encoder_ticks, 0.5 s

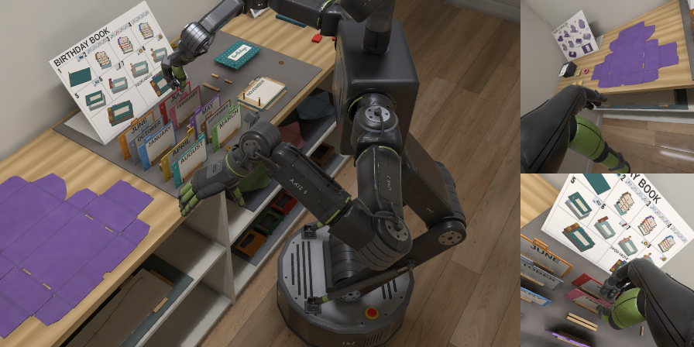R joints 98 32 -95 92 -117 93 -84, 564 -173 979, -7 2 -100, 80 -60 -7, 16, tips 15 31 124, 21 62 125, 4 62 125, -13 62 121, -27 64 110. L joints 91 88 -61 119 85 -84 31, 402 391 1098, 0 0 -100, -100 0 0, 96, tips 15 12 123, 21 -106 124, 4 -106 125, -13 -107 122, -28 -104 102. Torso joints 394. Base. Camera 274 1145 1990, 2 -69 -73, -100 -2 -2
3158,2411,964,3093,721,3111,1089,16,15,31,124,21,62,125,4,62,125,-13,62,121,-27,64,110,3083,3050,1350,3398,3020,1093,2399,96,15,12,123,21,-106,124,4,-106,125,-13,-107,122,-28,-104,102,394,0,0,2048

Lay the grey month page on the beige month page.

3111,2213,914,2891,598,3035,1113,16,15,31,124,21,62,125,4,62,125,-13,63,122,-27,64,110,3084,3050,1351,3401,3020,1090,2402,96,15,12,123,21,-106,124,4,-106,125,-13,-107,122,-28,-104,102,394,0,0,2048
